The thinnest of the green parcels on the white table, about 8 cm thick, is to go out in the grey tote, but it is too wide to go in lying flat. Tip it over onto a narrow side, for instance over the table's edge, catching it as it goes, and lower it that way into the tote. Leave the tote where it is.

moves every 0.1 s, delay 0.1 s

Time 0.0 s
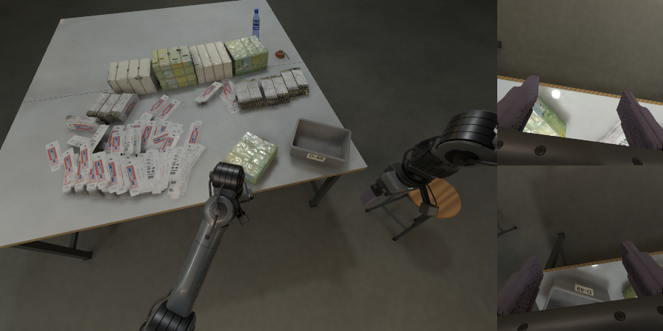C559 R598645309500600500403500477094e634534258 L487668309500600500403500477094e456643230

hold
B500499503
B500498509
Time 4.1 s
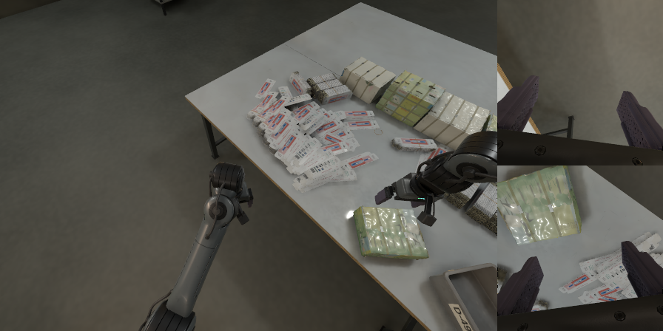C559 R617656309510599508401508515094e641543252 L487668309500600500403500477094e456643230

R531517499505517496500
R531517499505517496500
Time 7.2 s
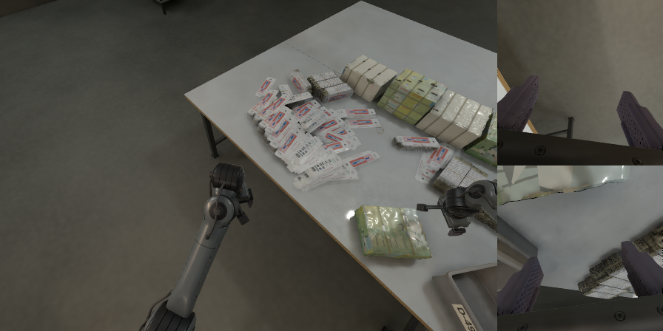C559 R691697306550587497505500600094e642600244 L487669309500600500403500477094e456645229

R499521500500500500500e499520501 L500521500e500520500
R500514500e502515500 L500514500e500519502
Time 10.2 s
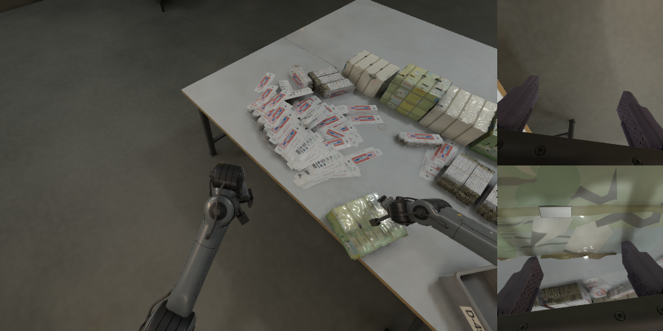C559 R647705320544584532441500581094e642599241 L488668309500600500403500477094e456643229

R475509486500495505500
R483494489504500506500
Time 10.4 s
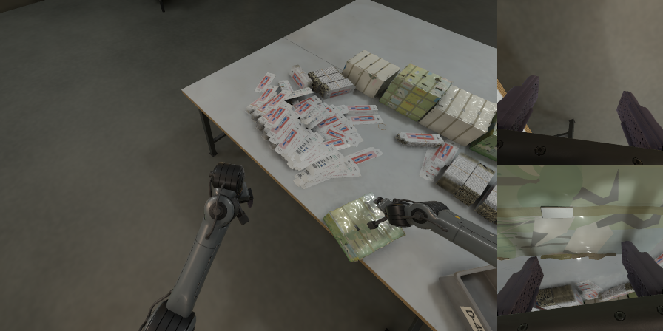C559 R643705319542584535436500577094e643597240 L488668309500600500403500477094e456643229

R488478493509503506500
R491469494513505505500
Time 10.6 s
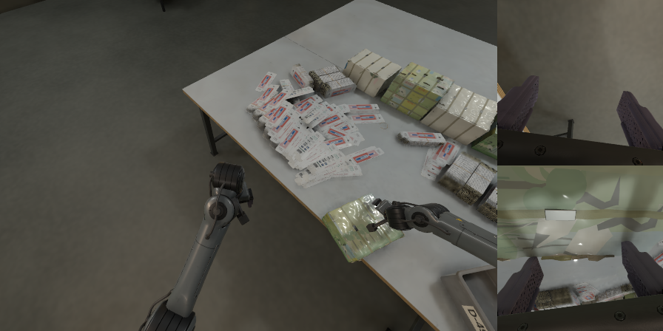C560 R639702317539584538437494577094e646590240 L487668309500600500403500477094e456643230

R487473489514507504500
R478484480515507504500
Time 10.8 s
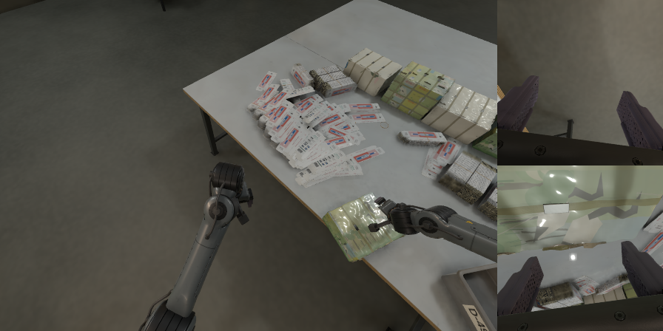C559 R638697316538582543439487578094e647585241 L487667309500600500403500477094e456643230

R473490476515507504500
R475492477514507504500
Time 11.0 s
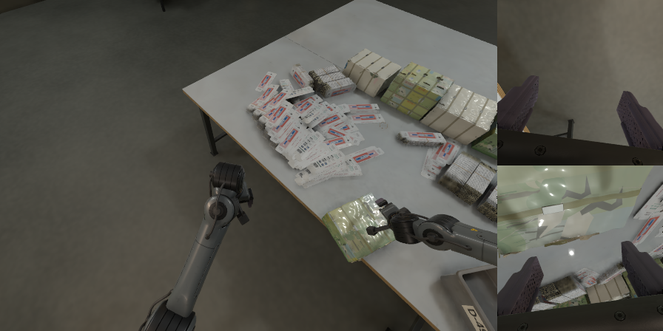C559 R634693312538578550444476580094e648579241 L487668309500600500403500477094e456643230

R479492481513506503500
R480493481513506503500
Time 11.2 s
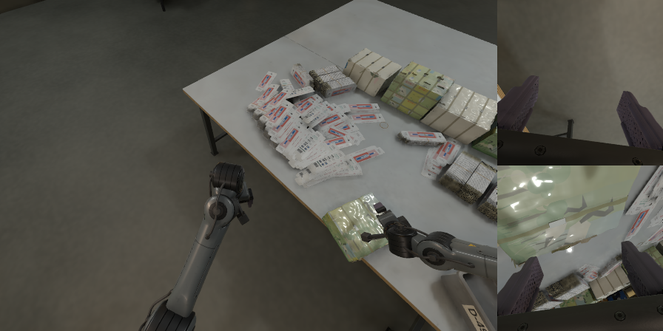C559 R628691307539573556450466579094e648578241 L487668309500600500403500477094e456643230

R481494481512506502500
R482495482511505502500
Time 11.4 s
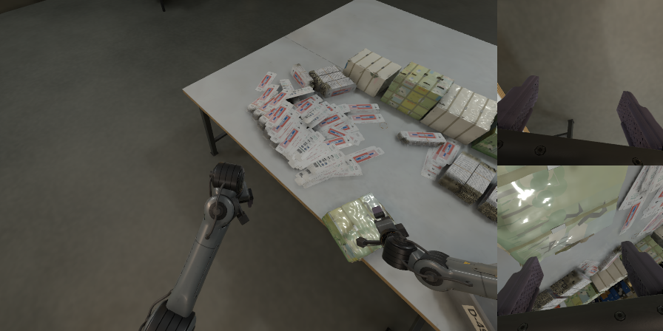C559 R622689302540568562456455578094e648587235 L487668309500600500403500477094e456643230

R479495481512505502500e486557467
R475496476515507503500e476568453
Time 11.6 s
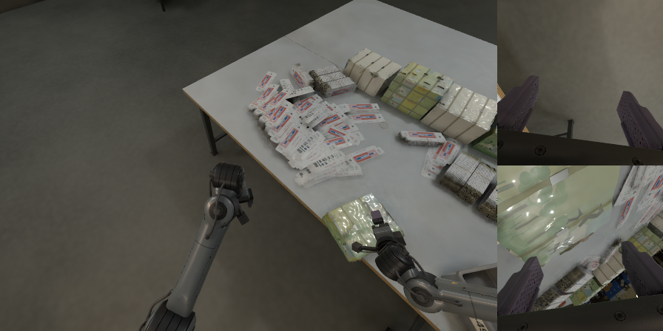C559 R619688299541565564459450576094e647592233 L487668309500600500403500477094e456643230

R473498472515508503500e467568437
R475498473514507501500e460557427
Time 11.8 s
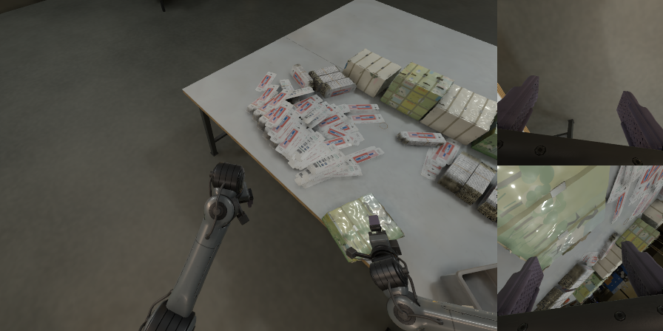C559 R612687292543557570466439571094e639613216 L487668309500600500403500477094e456643230

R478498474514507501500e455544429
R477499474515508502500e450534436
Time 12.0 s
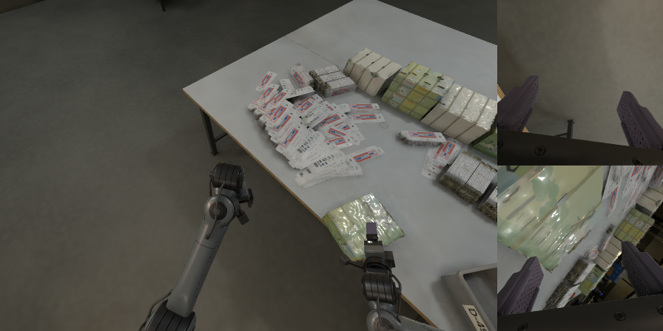C559 R608686288545553572469433568094e635618208 L487668309500600500403500477094e456643230

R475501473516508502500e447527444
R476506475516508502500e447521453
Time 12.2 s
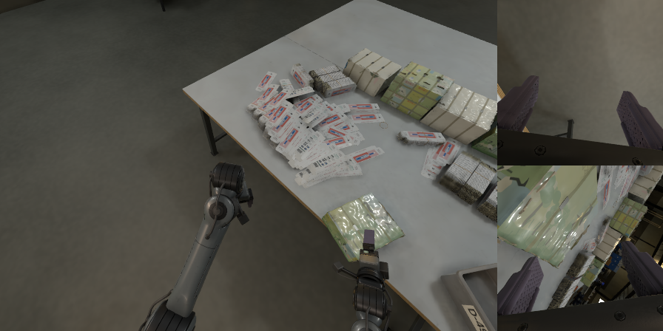C559 R604686282549545574475426562094e624625194 L487668309500600500403500477094e456643230

R479511478516507503500e448517462
R484517482516507503500e447514471
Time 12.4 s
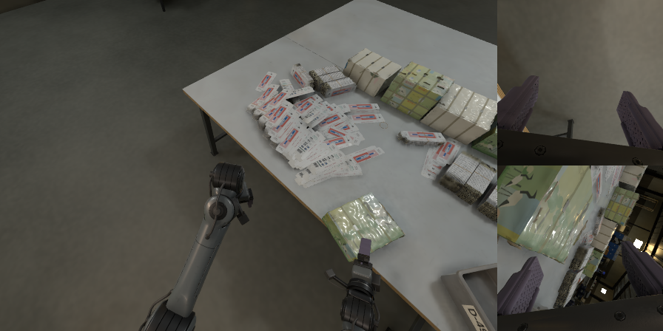C559 R598687276553537576480418554094e613630183 L487668309500600500403500477094e456643230

R487521484516508503500e445514478
R488523486516508504500e443513486
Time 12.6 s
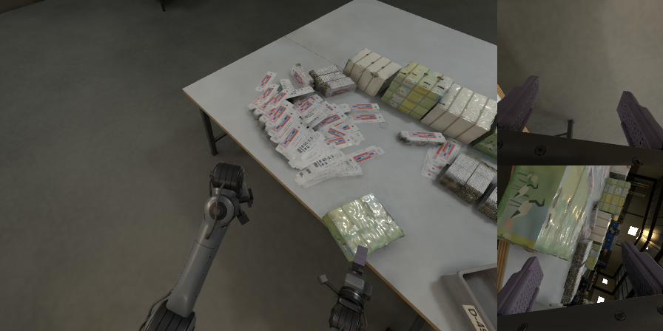C559 R595690271557529577484412545094e601633176 L487668309500600500403500477094e456643230

R489526488516507504500e444514494
R494529491516507504500e452517511
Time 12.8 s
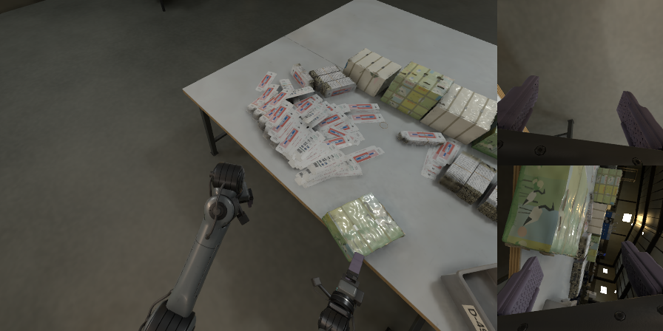C559 R592695268561521577489407534094e588636173 L487668309500600500403500477094e456643230

R499532496516508503500e457521525
R503533500515508503500e457522535
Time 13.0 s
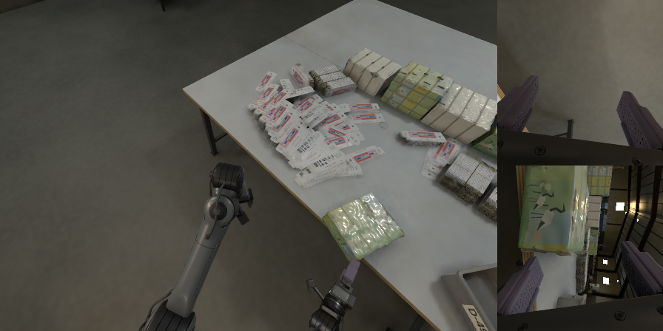C559 R591704266565511575495402519094e573643178 L487668309500600500403500477094e456643230

R503533501513507503500
R502526501510505503500
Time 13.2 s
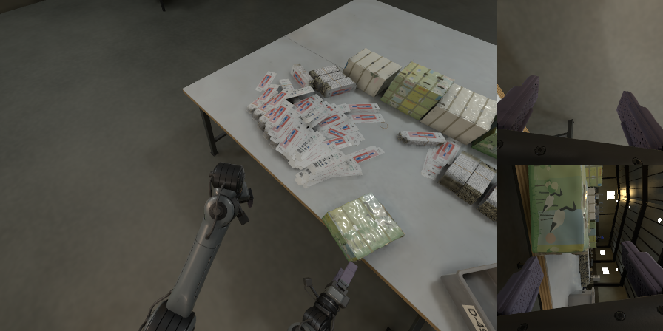C559 R591711266570504572497400508094e563647187 L487668309500600500403500477094e456643230

R502517500506504502500
R502509499502502501500
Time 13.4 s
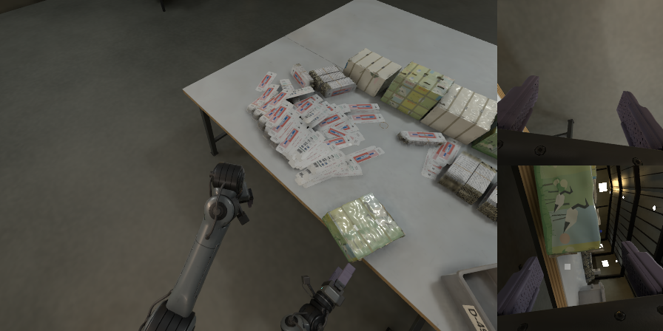C559 R591715266571501570499400502094e559648191 L487668309500600500403500477094e456643230

hold
hold
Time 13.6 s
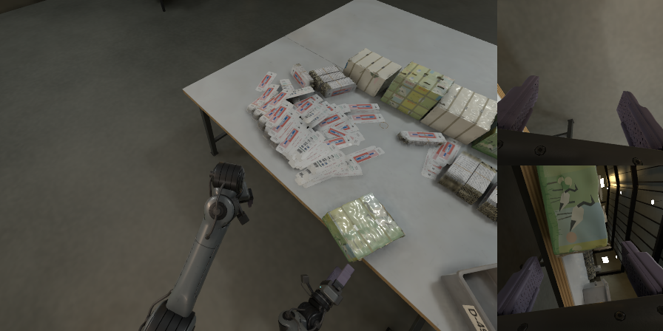C559 R592717266572500569500400500094e556649195 L487668309500600500403500477094e456643230

hold
R498496506498501500500
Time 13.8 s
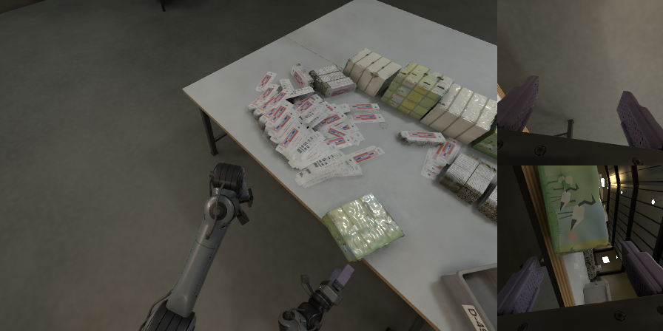C559 R592717266572500569500400500094e556649195 L487668309500600500403500477094e456643230

R495491514496503500500e499497491
R490483524493505500500e498497493
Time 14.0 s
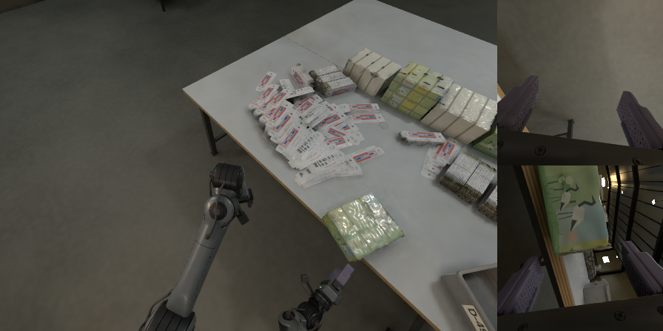C559 R591716267573501568500400502094e557649194 L487668309500600500403500477094e456643230

R486477532491506499500e499499499
R485474538489507499500e498502508
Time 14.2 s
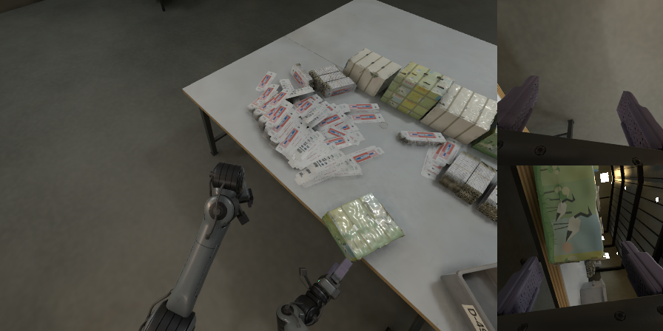C559 R588712274576505564500400508094e556648193 L487668309500600500403500477094e456643230

R486472538488507499500e497504514
R491472534487504499500e498503509
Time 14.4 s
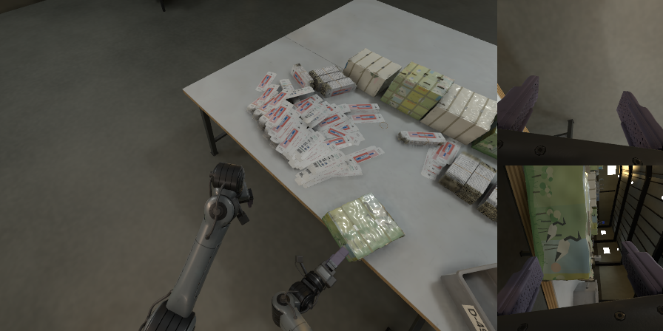C559 R586707280579509561500401515094e556649194 L487668309500600500403500477094e456643230

R499474528486501500500e502501502
R507475520485497500500e506498491
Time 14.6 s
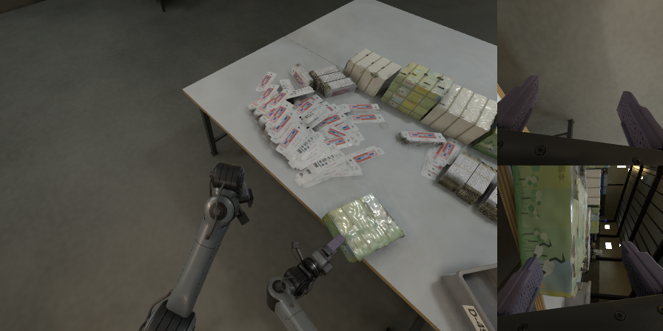C559 R584701288581514557500403524094e556649196 L487668309500600500403500477094e456643230

R514476515484494501500e508495482
R518478511484492501500e515496483
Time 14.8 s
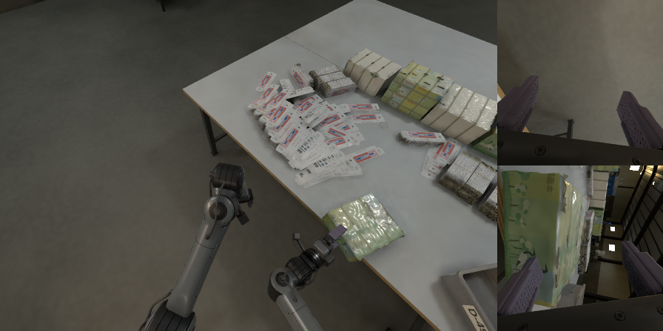C559 R586694294580523556500408538094e558649193 L487668309500600500403500477094e456643230

R519479512484491501500e520498489
R523484515484492501500e514499495
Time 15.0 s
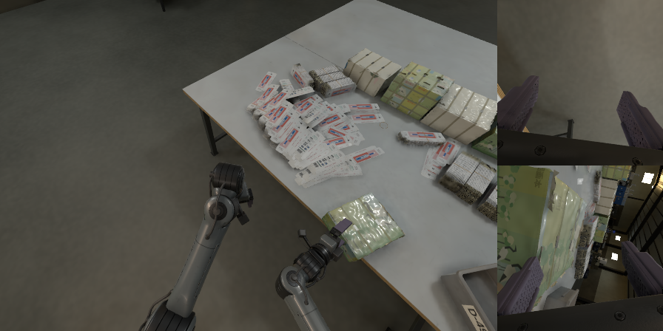C559 R589691295577529557499412547094e560648191 L487668309500600500403500477094e456643230

R528490518484492501500e512501501
R533496519484491501500
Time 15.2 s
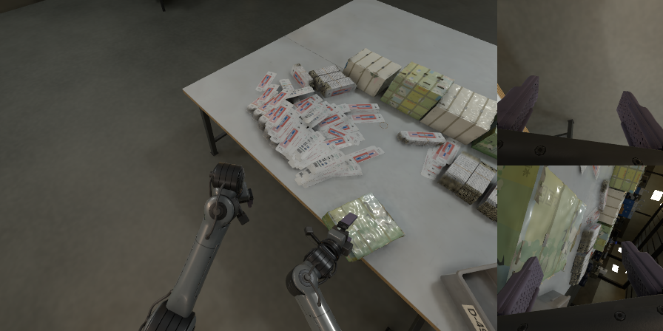C559 R595686300572539557496420560094e564648190 L487668309500600500403500477094e456643230

R538500520483492501500
R539502521483492501500
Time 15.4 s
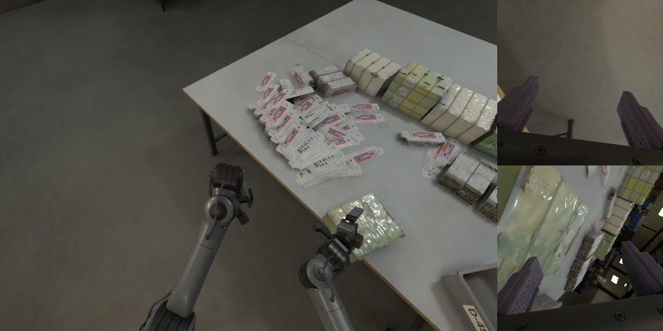C559 R603686304568547557492428569094e570649193 L487668309500600500403500477094e456643230

R537503521484492502500
R535505519484492502500
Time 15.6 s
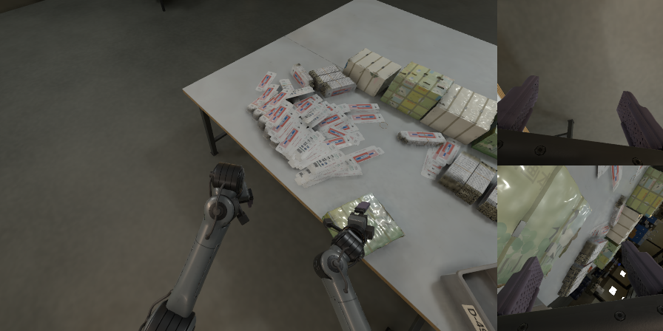C559 R612686309564555554488438577094e576650198 L487668309500600500403500477094e456643230

R533506516484492502500e530500521
R530507514483492501500e528498520
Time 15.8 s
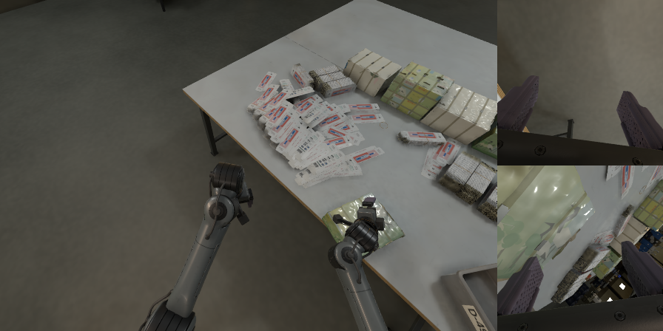C559 R618687312561560551485445582094e579650200 L487668309500600500403500477094e456643230

R528508513483492501500e523498521
R526509513484492502500e517499521
